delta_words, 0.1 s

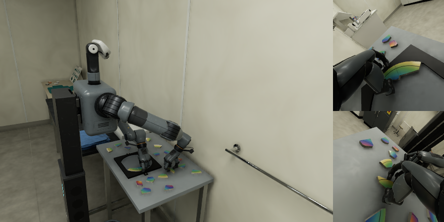R 64 848 1214, 0 100 0, -87 0 -49, 13, tips 18 25 108, 26 65 109, 6 44 75, -13 40 66. L -118 841 1202, 0 100 0, -44 0 90, 19, tips 16 -21 109, 26 -68 110, 6 -45 63, -14 -43 57. Base. Camera 854, 1 34 94, 100 -4 0

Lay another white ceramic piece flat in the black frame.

R down 1 close 13t500507497i499492495m500500498r500500498 L left 1 up 2 near 1 tipaway 0 open 6t501506500i501493500m500500502r500500502 B500500500
